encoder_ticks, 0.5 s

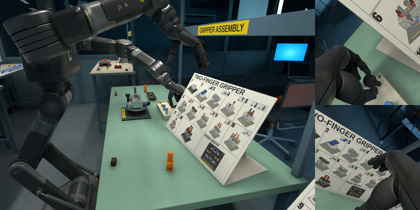R joints 97 71 -78 94 79 -74 23, 510 -420 329, 0 0 -100, 100 0 0, 96, tips 15 -12 123, 21 106 124, 4 106 125, -13 107 122, -28 104 102. L joints 82 -5 -106 55 58 -51 63, 587 -112 74, 0 1 -100, -96 26 0, 14, tips 16 -27 124, 16 -69 125, 6 -43 74, -10 -41 65, -21 -39 59. Torso joints 378. Base. Camera 303 -995 429, 18 92 -35, 98 -20 0
3152,2859,1164,3117,2949,1202,2309,96,15,-12,123,21,106,124,4,106,125,-13,107,122,-28,104,102,2984,1990,837,2678,2707,1472,2765,14,16,-27,124,16,-69,125,6,-43,74,-10,-41,65,-21,-39,59,378,0,0,2048

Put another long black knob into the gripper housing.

3152,2859,1164,3116,2948,1202,2309,96,15,-12,123,21,106,124,4,106,125,-13,107,122,-28,104,102,2984,1990,837,2678,2706,1472,2765,7,15,-32,125,15,-65,125,6,-44,74,-10,-40,66,-21,-39,59,378,0,0,2048
